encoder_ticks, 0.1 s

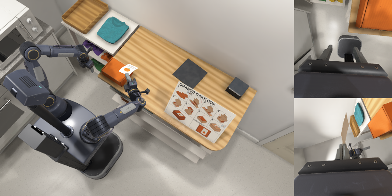R joints -6 2 -28 117 -105 -65 158, 453 -187 353, 57 81 -14, -24 0 -97, 0. L joints -13 24 -1 109 -24 54 27, 421 165 136, 0 0 -100, 0 -100 0, 67. Torso joints 571. Base. Camera -47 -685 1671, 31 22 -93, 56 -83 0
1982,2066,1726,3375,856,1304,3842,0,1905,2321,2036,3283,1777,2663,2353,67,571,0,0,2048

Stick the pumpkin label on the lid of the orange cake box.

1982,2066,1726,3374,856,1303,3842,0,1905,2322,2036,3283,1777,2664,2354,67,571,-2,13,2048
